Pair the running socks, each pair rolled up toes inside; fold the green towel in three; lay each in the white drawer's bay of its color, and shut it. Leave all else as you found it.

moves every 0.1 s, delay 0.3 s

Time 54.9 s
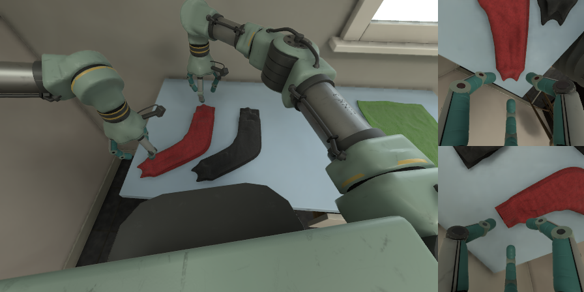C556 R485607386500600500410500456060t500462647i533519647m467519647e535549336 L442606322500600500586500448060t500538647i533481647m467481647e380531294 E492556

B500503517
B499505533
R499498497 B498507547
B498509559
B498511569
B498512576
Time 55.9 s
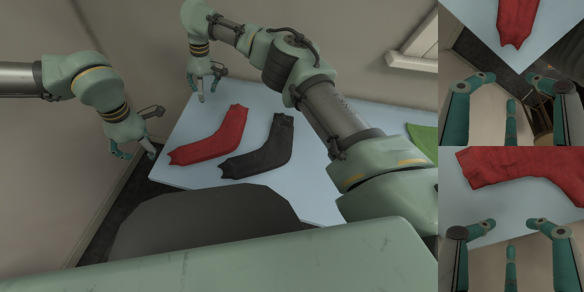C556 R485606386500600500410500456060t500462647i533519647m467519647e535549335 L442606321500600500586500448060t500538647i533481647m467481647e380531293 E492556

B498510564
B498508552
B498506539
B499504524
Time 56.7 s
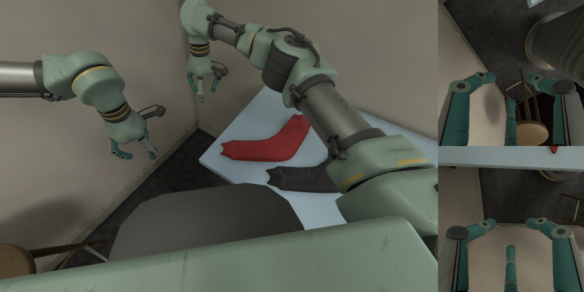C556 R485606386500600500410500456060t500462647i533519647m467519647e536549336 L443606322500600500586500448060t500538647i533481647m467481647e381531294 E492556

hold
R505498488500503500500t500501500i499500500m501500500
R512499477500507500500t500504499i495498499m505498499
R521500461500512500500t500503500i497499500m503499500
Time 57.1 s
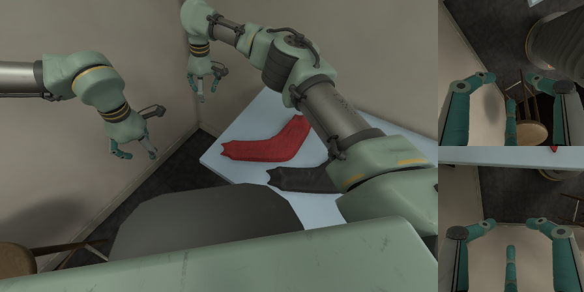C556 R485607386500600500410500456060t500462647i533519647m467519647e535549336 L442606322499600500586500448060t500538647i533481647m467481647e380531294 E492556

R527501449500516500500t500505499i494496498m507496498
R531501440500519500500t500502500i498499500m502499500
R532502436500520500500t500504499i495497499m505497499
R532505435499521500500t500509498i489493497m511493497
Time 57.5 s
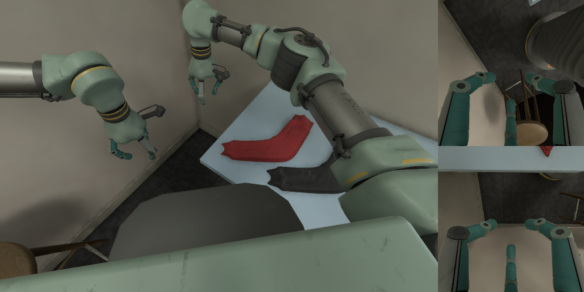C556 R487607381500600500408500461054t500465646i530518646m470518646e543549337 L442607321500600500586500448060t500538647i533481647m467481647e381531294 E492556

R531508435499521500500t500503501i498498501m502498501
R531513436499521500500t500499501i500500501m500500501
R530517439499520500500t500503500i496498500m504498500
R526519448499516500500t500501501i501501501m499501501
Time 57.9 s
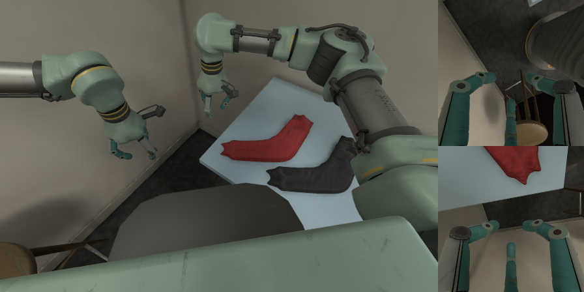C556 R496608364500600501402500480043t500470645i525514645m475514645e561546337 L442606322500600500586500448060t500538647i533481647m467481647e380531294 E492556

R520517458499511500500t500504499i496498499m504498499
R513511473t500499501i503502501m497502501
hold
hold
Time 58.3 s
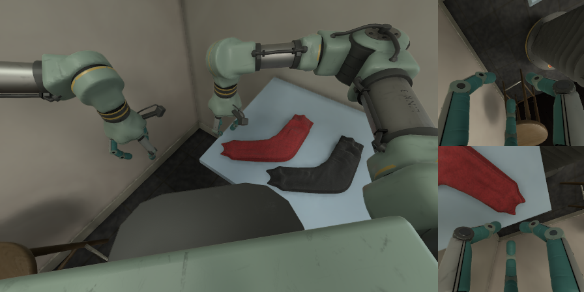C556 R504612345500600501400500501035t500473646i521512645m479512645e574545335 L442606322500600500586500448060t500538647i533481647m467481647e380531294 E492556

hold
hold
hold
hold
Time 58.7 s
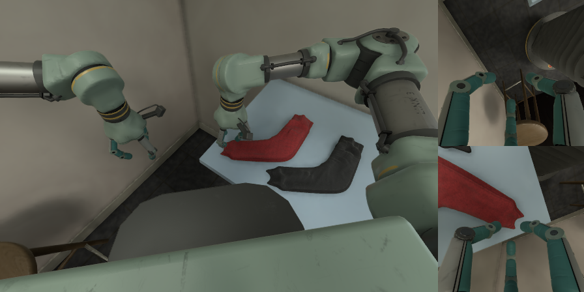C556 R507615339500600500400500506039t500472647i524514646m477514646e577546334 L442606322500600500586500448060t500538647i533481647m467481647e380531294 E492556

R500499499
R499499500
hold
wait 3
R500504499
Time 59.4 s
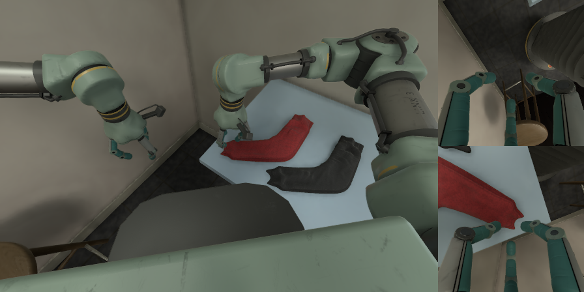C556 R507615339500600500400500506040t500472647i524514646m476514646e576546334 L442606322500600500586500448060t500538647i533481647m467481647e380531294 E492556

R499510499
R497519500
R496526500
R496530500
R496532500
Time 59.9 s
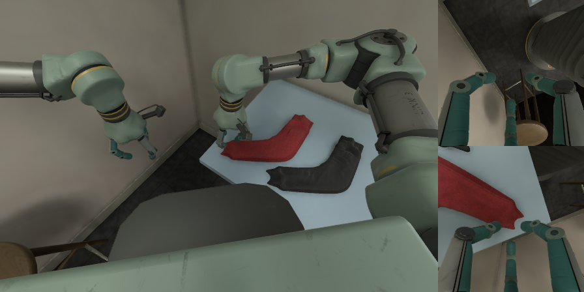C556 R507617339500600500400500506040t500472647i524514646m476514646e576547334 L442606322500600500586500448060t500538647i533481647m467481647e380531294 E492556

R498528499
R499522499t500504500i497498500m503498500
R499513499t500505500m504498500
R498506499t500509500i493496500m507496500
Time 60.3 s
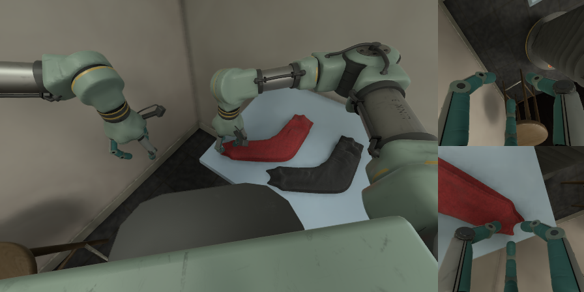C556 R506625339500600500400500506040t500472647i524514646m476514646e575553334 L442606322500600500586500448060t500538647i533481647m467481647e380531294 E492556

R497504499t500502500i490494500m510494500
Rt500497500i496498500m504498500
R498503499i496498500m504497500
Ri496498500m504498500
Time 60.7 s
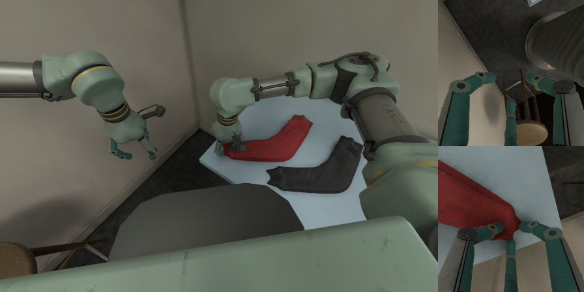C556 R505630340501600500400501506031t500477646i521512646m480512646e573557335 L442606322499600500586500448060t500538647i533481647m467481647e380531294 E492556

hold
Ri496498500m504498500
Rt500498501i496498500m504498500
Ri496498500m504498500
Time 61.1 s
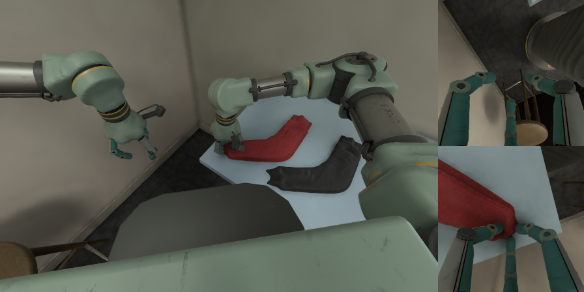C556 R504630340501600501400501506022t500476645i515509646m486508646e573557335 L442606322500600500586500448060t500538647i533481647m467481647e380531294 E492556

Ri496497500m504498500
Ri496497500m504498500
Ri496497500m504498500
Ri495497500m504498500
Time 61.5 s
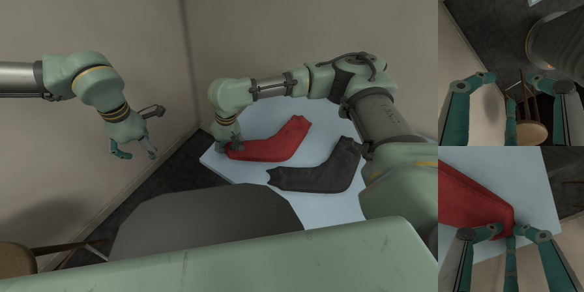C556 R504630340501600501400501506016t500476646i510506647m490506646e573557335 L442606322500600500586500448060t500538647i533481647m467481647e380531294 E492556

Ri494497500m505498500
Rt500503500i494497497m505497497
Rt500510497i486493491m514493491
Rt500516494i478489484m521489485
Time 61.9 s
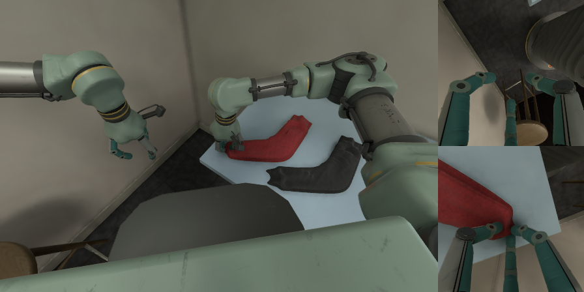C556 R504630340500600501400500506013t500475646i508504648m492504647e573557335 L442606322500600500586500448060t500538647i533481647m467481647e380531294 E492556

Rt500516494i477489484m523490485
R502500498500501501500
R508489498500500505500
R514476498500500510500m522492486
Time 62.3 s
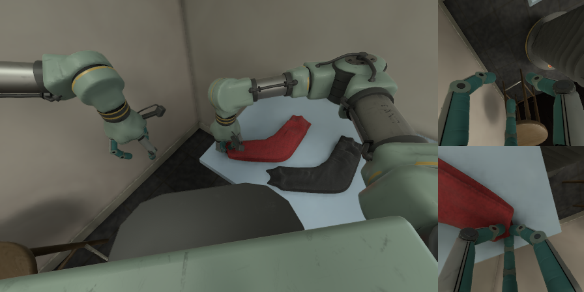C556 R504630340500600500400500505006t500482644i507500646m493499646e573557335 L442606322500600500586500448060t500538647i533481647m467481647e380531294 E492556

R523466498501500514500
R530462497501500516500i476491484m523492485
R537466496501500517500
R541471496501500517500
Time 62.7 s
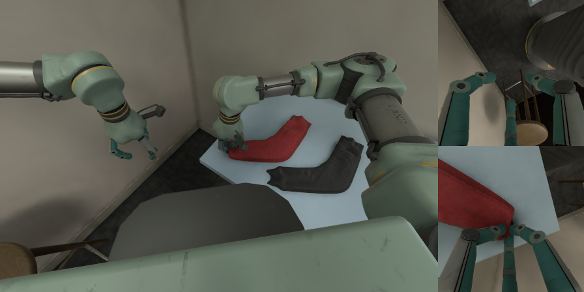C556 R506627340495600500400495506005t500483644i507500647m493499646e577557334 L442607322500600500586500448060t500538647i533481647m467481647e380531294 E492556

R544479497501500516500
R546486497501500516500
R546495497501500516500t500510495
R545502496501500517500
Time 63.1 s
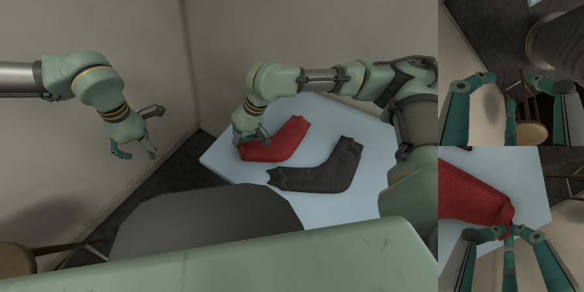C556 R516617339478597502403478506005t500483644i507500647m493499646e595555326 L442606322500600500586500448060t500538647i533481647m467481647e380531294 E492556

R542510496501500517500
R538516496501500517500
R532523497501500516500 L500499499
R526526498501500515500
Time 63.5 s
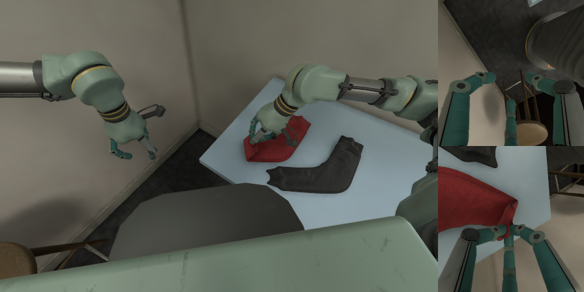C556 R529616338461592502408461505005t500483644i507500647m493499646e615558312 L442606322500600500586500448060t500538647i533481647m467481647e380531294 E492556

R518521499501500511500
hold
hold
hold
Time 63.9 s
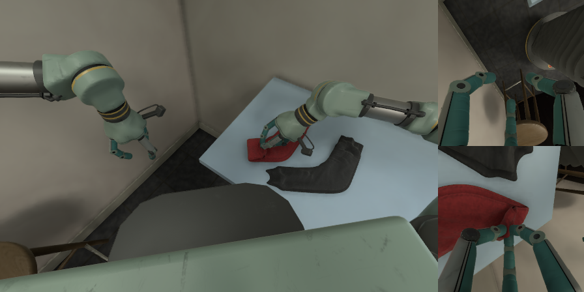C556 R538622338446584503416446505005t500483644i507500647m493499646e626562297 L442606322499600500586500448060t500538647i533481647m467481647e380531294 E492556

hold
hold
hold
hold
R499499499
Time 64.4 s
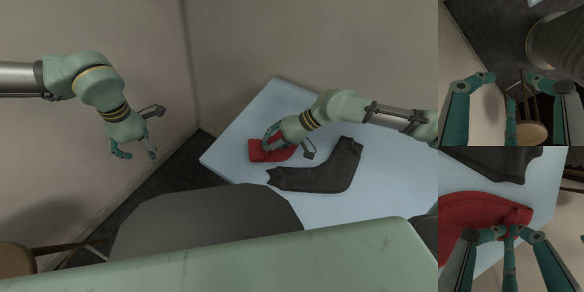C556 R540624338443582503418443505005t500483644i507500647m493499646e629564293 L442606322499600500586500448060t500538647i533481647m467481647e380531294 E492556

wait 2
Rt500508496i479493486m520493487
R501499498t500505499i490499493m509499494
R502499498t500493502i510510499m490510499
R504499498t500482503i523517500m477518500
R507498498t500476502i529519500m471520500
R511498499t500484501i521513501m479513501
R513498498t500494500i509506500m491505500
R514499498i501501500
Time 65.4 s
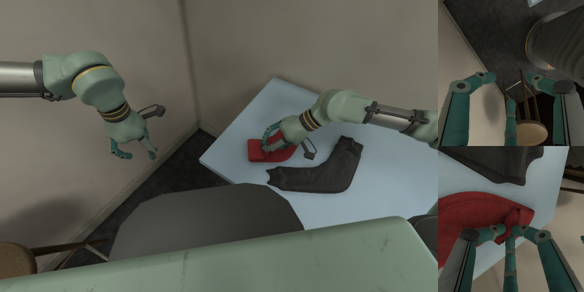C556 R541625337443582503418443505019t500477646i513507645m487507645e629564293 L442606322499600500586500448060t500538647i533481647m467481647e380531294 E492556

R511497498500497497500m501499500
R506493499500494494500
R501488500500489490500
R498485500500485486500
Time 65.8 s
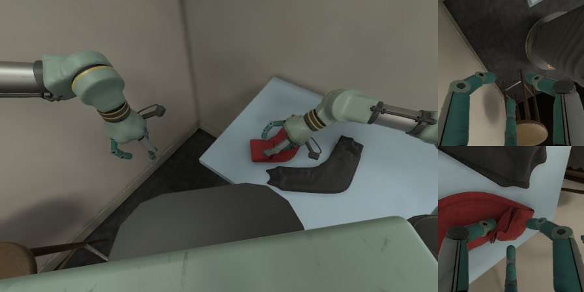C556 R544624337443582503418443505060t500463647i533519646m467519646e630563290 L442606322499600500586500448060t500538647i533481647m467481647e380531294 E492556

R497483500500483484500
R497481500500482483500
R498481500500481482500
R498481500500481482500
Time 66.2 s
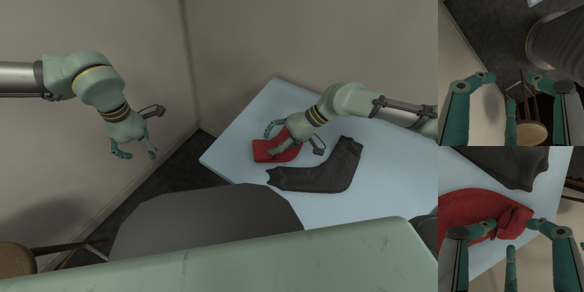C556 R546622337450586499414450497059t500463647i532519646m468518646e629561293 L442606322499600500586500448060t500538647i533481647m467481647e380531294 E492556

R498481500500481482500
R496481500500481482500
R494482499500481482500
R492483499500481482500
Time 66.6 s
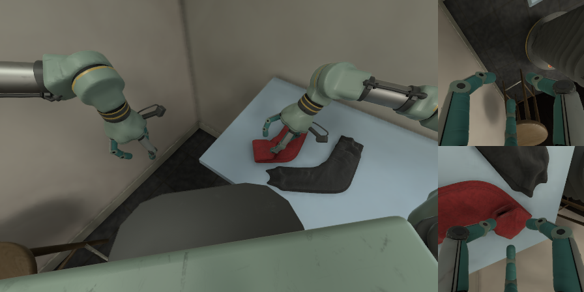C556 R546617337467594490408466480059t500463647i532519646m468518646e623558302 L442606322499600500586500448060t500538647i533481647m467481647e380531294 E492556

R489486500500481482500
R486488500500481482500
R484492500500481482500
R482495500500481482500m500501500
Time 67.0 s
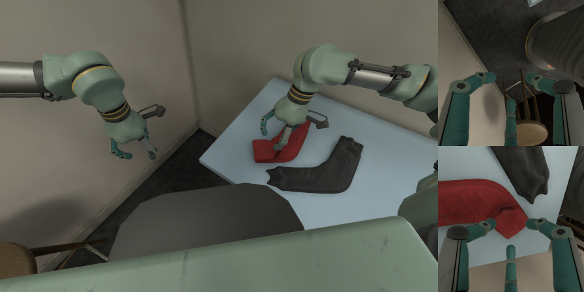C556 R545612337487598486409483462059t500463647i532519646m468518646e615553312 L442606322499600500586500448060t500538647i533481647m467481647e380531294 E492556

R481497500500481482500
R481499500500481482500
R481500499500481482500
R482500499500481482500
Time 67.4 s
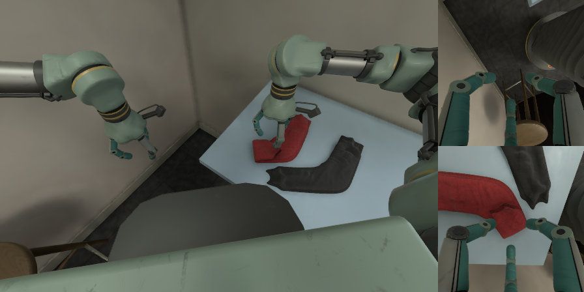C556 R541610337509598485417499444059t500463647i532519646m468518646e602547322 L442606322499600500586500448060t500538647i533481647m467481647e380531294 E492556

R482501499500481483500
R482501499500482483500
R484501499500484485500
R488500499500487488500
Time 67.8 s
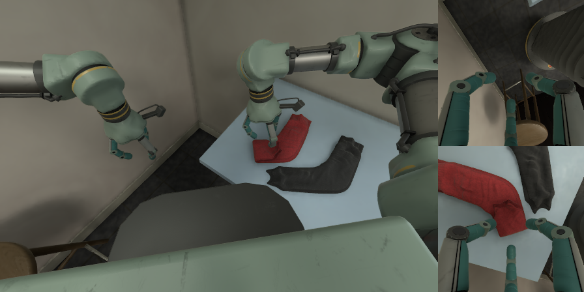C556 R536610338530595488431513429059t500463647i532519646m468519646e587542330 L442606322499600500586500448060t500538647i533481647m467481647e380531294 E492556

R493499499
R497499499
hold
hold
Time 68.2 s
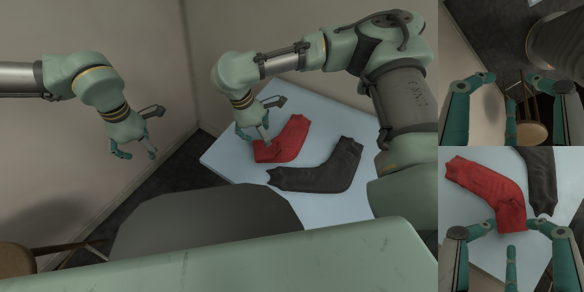C556 R532610338547588495448523418059t500463647i532519646m468519646e572539335 L442606322499600500586500448060t500538647i533481647m467481647e380531294 E492556

hold
hold
R501504498500500497500
R502510498500499494500
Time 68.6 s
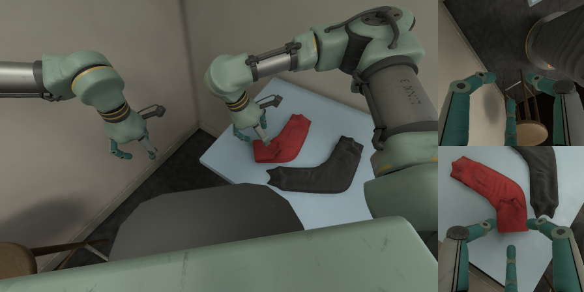C556 R531610338549587497451525416059t500463647i532519646m468519646e569538335 L442606322500600500586500448060t500538647i533481647m467481647e380531294 E492556

R503519498500499490500e479514504
R503525498500500487500e474519505
R503529498499500486500
R504529498499500486500
R503526498500500490500
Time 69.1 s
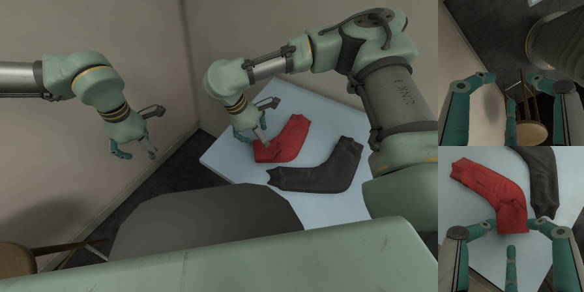C556 R531613338553584497453527416059t500463647i532519646m468519646e566539336 L442606322500600500586500448060t500538647i533481647m467481647e380531294 E492556

R503522498500500494500t500504500i497498500m503498500
R503514498t500505500i496498500
R504508499t500505500i493496500m507496500
R504505499t500505500i496498500m503498500
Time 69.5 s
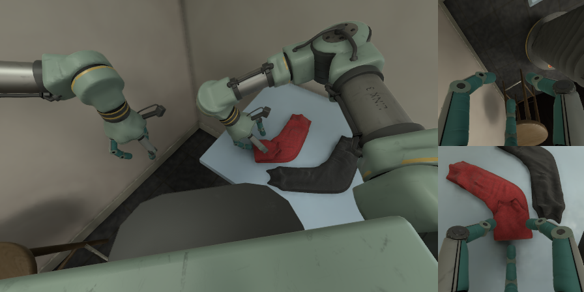C556 R533621337565576496457532416059t500463647i532519646m468519646e558545337 L442606322500600500586500448060t500538647i533481647m467481647e380531294 E492556

R504503499t500509500i494496500m506496500
R504503499t500503500i499499500m501499500
R504502499t500504499i494497499m505496499
R504502499t500503500i498499500m502499500
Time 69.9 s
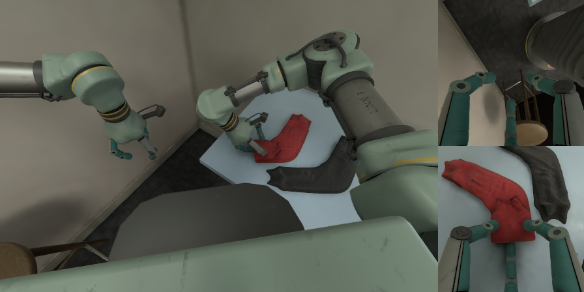C556 R534625337567574496458533416047t500468647i527516646m473516646e557549337 L442606322500600500586500448060t500538647i533481647m467481647e380531294 E492556

R504502499t500512500i491495500m509495500
R504503499i491495501m509495501
R504503498t500512500i490494500m509495500
R504503498t500505500i491495500m509495500
